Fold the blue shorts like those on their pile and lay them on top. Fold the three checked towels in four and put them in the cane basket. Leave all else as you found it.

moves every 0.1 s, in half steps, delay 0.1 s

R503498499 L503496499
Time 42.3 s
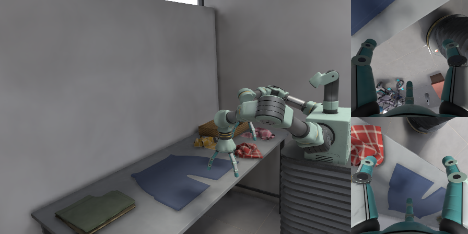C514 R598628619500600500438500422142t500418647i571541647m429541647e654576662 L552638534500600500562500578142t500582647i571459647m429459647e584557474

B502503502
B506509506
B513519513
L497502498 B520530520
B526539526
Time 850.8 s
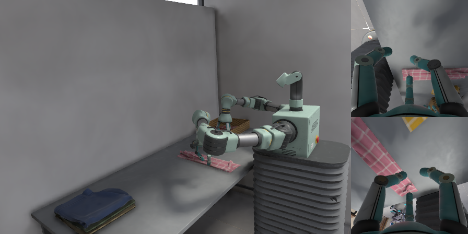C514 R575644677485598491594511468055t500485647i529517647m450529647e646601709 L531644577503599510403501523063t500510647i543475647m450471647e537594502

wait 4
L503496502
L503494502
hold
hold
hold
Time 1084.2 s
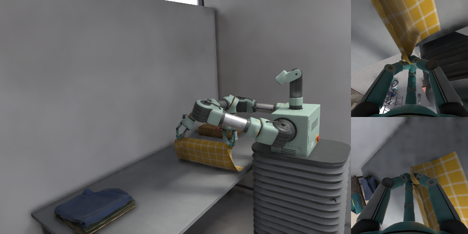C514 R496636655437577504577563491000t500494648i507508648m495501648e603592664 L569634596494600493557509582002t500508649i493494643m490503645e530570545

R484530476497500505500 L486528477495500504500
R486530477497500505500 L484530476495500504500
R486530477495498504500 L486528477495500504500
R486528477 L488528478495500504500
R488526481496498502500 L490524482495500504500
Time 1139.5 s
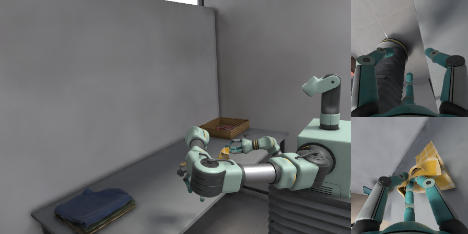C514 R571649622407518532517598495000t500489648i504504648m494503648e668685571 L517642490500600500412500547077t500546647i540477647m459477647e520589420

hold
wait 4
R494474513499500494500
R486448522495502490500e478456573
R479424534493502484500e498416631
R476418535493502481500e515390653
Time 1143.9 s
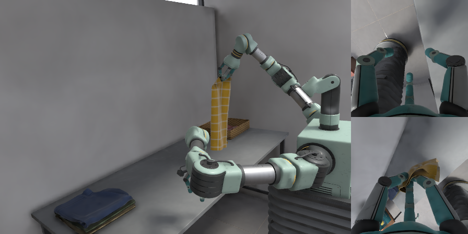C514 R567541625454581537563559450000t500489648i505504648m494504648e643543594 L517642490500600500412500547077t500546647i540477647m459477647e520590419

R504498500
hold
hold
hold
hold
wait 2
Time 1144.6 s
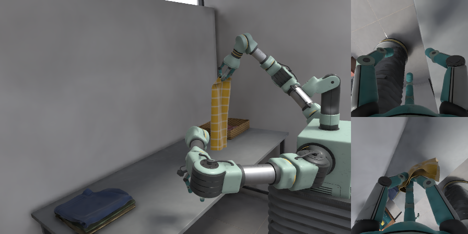C514 R567541625454581537563559449000t500489648i505504648m494504648e643543594 L517642490500600500412500547077t500546647i540477647m459477647e520590419

hold
hold
hold
hold
hold
hold
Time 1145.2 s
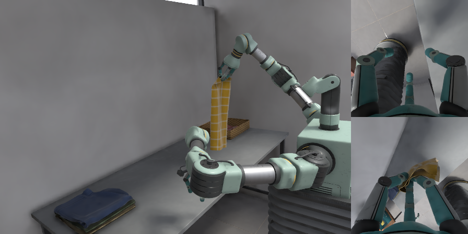C514 R567541625454581537563559449000t500489648i505504648m494504648e643543594 L517642490500600500412500547077t500546647i540477647m459477647e520590419

hold
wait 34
B501498500
B503493500
B507485501
B510476501
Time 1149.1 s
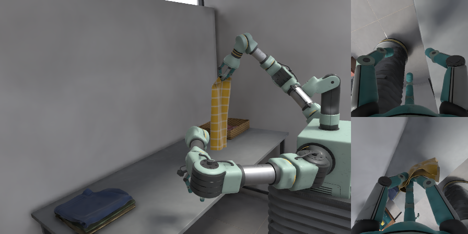C514 R567541626454581537563559450000t500489648i504504648m494504648e644543597 L517642491500600501412500547077t500546647i540477647m459477647e520590422

B514468501
B517460501
B521453502
B524447502
B526442502
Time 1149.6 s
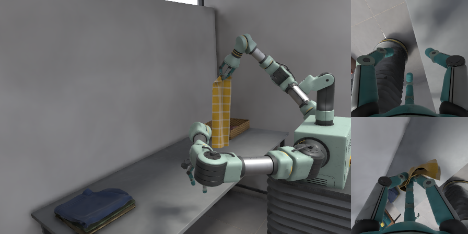C514 R572541646454581537563559450000t500489648i504504648m494504648e649543618 L523642510500600500412500547077t500546647i540477647m459477647e526590443

B528437502
B529433503
B530431503
B531430503
B532429502
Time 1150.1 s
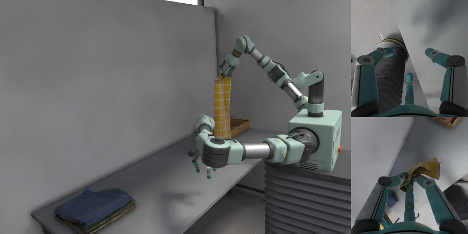C514 R579541679454581536564559450000t500489648i504504648m494504648e656543653 L531642543500600500411500546077t500546647i540477647m459477647e536590477

B531429502
B530431502
B529435503
B527439502
B525443502
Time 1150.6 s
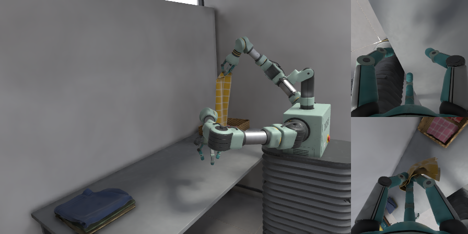C514 R587541715453581536564559451000t500489648i504504648m494504648e664543688 L540642578500600500411500545077t500546647i540477647m459477647e545590511

B523448502
B520455502
B516462501
B513470501
B510478501
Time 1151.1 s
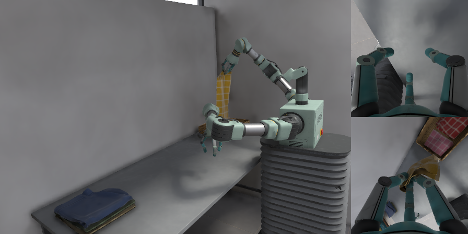C514 R592541740453581535564559451000t500489648i504504648m494504648e669543711 L546642603500600500411500545077t500546647i540477647m459477647e550590533

B506487501
R498496492
hold
B500499500
B501498500
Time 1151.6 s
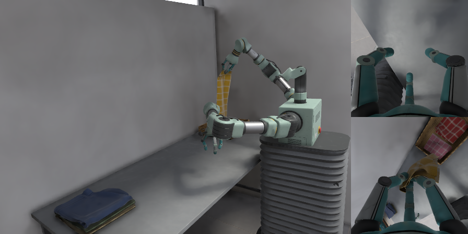C514 R592541743453581536564559451000t500489648i504504648m494504648e670543715 L547642607500600500411500545077t500546647i540477647m459477647e551590536

B502496500
B502496500
B502495500
B503494500
B503493500
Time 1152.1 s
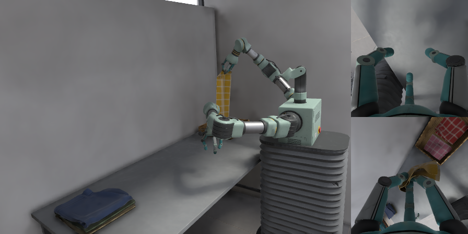C514 R593541746453581536564559451000t500489648i504504648m494504648e670543717 L547642609500600500411500545077t500546647i540477647m459477647e552590539

B503493500
B503492500
B504491501
B504491501
B504491500
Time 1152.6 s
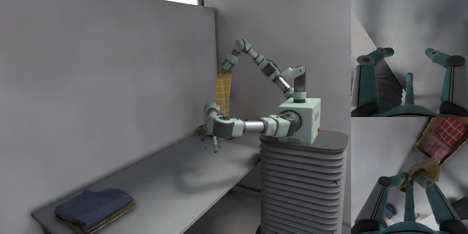C514 R594541750453581536564559451000t500489648i504504648m494504648e671543721 L548642613500600500410500544077t500546647i540477647m459477647e553590543

B505490500
B505489500
B505489501
B504489500
B505489501
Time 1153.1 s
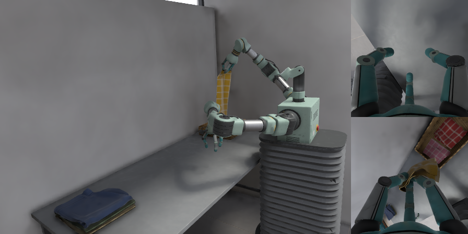C514 R595541755453581536565559451000t500489648i504504648m494504648e672543727 L549642618500600500410500544077t500546647i540477647m459477647e554590549

B505489500
B505489501
B504490500
B504490501
B504490500
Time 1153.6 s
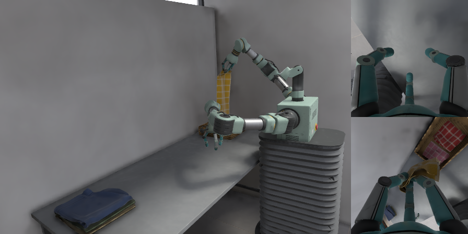C514 R596541761453581535565559451000t500489648i504504648m494504648e673543732 L551642624500600500410500544077t500546647i540477647m459477647e556590554

B504490500
B504491500
B504492501
B504492501
B503493500
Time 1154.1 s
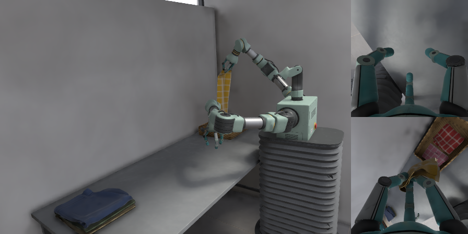C514 R597541765453581535565559452000t500489648i504504648m494504648e674543737 L552642628500600500410500544077t500546647i540477647m459477647e557590558

B503494500
B502495500
B502495500
B502496500
B502497500
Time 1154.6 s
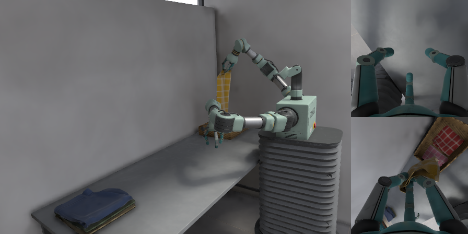C514 R597541768453581535565559452000t500489648i504504648m494504648e675543740 L553642631500600500410500544077t500546647i540477647m459477647e557590561

B501498500
hold
hold
hold
hold
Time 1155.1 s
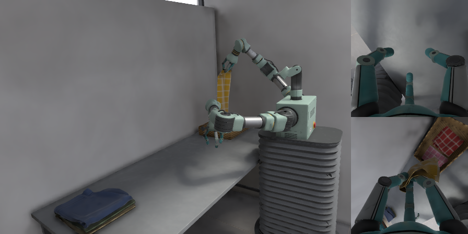C514 R597541769453581535565559452000t500489648i504504648m494503648e675543741 L553642632500600500410500544077t500546647i540477647m459477647e558590562

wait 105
R508498503
R511498505500498500500
R518500509500496500500
R521500511
R526502514500494500500
